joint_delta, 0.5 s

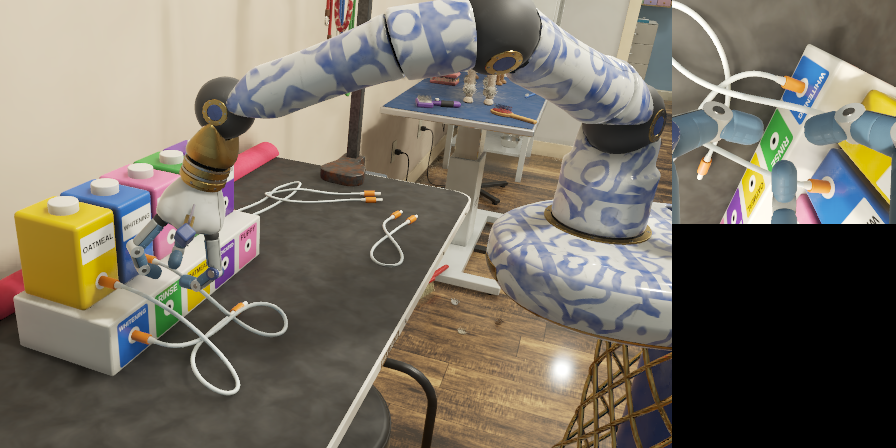R joints -39 63 -49 72 52 47 12, 697 127 148, 30 -2 -95, 84 -46 28, 31, tips 0 -23 133, 20 12 133, -21 12 133. Torso joints 584. Base. Camera 529 910 582, -6 -91 -40, -100 4 7

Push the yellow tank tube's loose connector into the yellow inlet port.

R553499456528524637803499t500499499i500500500m500500500 B500500500
